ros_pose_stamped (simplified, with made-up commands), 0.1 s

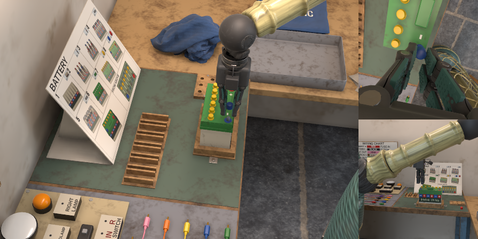R 562 -218 184, 0 -1 -100, -91 -42 0, 16. Camera 124 715 1133, 38 -60 -70, -83 -55 2
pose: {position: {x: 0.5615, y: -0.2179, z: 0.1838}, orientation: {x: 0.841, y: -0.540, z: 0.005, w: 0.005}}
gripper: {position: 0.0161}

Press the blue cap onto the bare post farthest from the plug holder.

pose: {position: {x: 0.5575, y: -0.2093, z: 0.1735}, orientation: {x: 0.841, y: -0.540, z: 0.002, w: 0.002}}
gripper: {position: 0.0000}
